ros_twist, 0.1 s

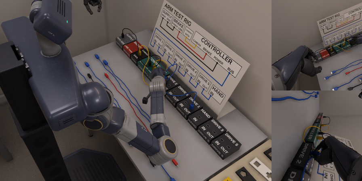R 554 18 59, 75 9 -65, -3 99 10, 1, tips 11 36 123, 15 61 125, 7 44 66, -10 41 58, -22 41 52. L 379 416 313, 0 -34 -94, -100 0 0, 14, tips 15 -26 124, 15 -68 125, 7 -43 74, -10 -40 66, -21 -39 59. Base. Camera -115 -774 1117, 35 57 -74, 85 -53 0

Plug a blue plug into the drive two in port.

right_twist: {linear: {x: 0.000, y: 0.000, z: 0.000}, angular: {x: -0.06, y: 0.00, z: -0.05}}
right_gripper: {position: 0.014}
right_thumb: {thumb_x: 0.002, thumb_y: -0.022, thumb_z: 0.005}
right_index: {index_x: 0.002, index_y: 0.021, index_z: 0.006}
right_middle: {middle_x: -0.009, middle_y: -0.006, middle_z: 0.038}
right_ring: {ring_x: -0.009, ring_y: 0.010, ring_z: 0.031}
right_little: {little_x: 0.000, little_y: 0.000, little_z: 0.000}
left_twist: {linear: {x: 0.004, y: 0.004, z: -0.003}, angular: {x: 0.00, y: 0.00, z: 0.00}}
left_gripper: {position: 0.014}
left_thumb: {thumb_x: 0.000, thumb_y: 0.000, thumb_z: 0.000}
left_index: {index_x: 0.000, index_y: 0.000, index_z: 0.000}
left_middle: {middle_x: 0.000, middle_y: 0.000, middle_z: 0.000}
left_ring: {ring_x: 0.000, ring_y: 0.000, ring_z: 0.000}
left_little: {little_x: 0.000, little_y: 0.000, little_z: 0.000}
cmd_vel: {linear: {x: 0.000, y: 0.000}, angular: {z: 0.00}}
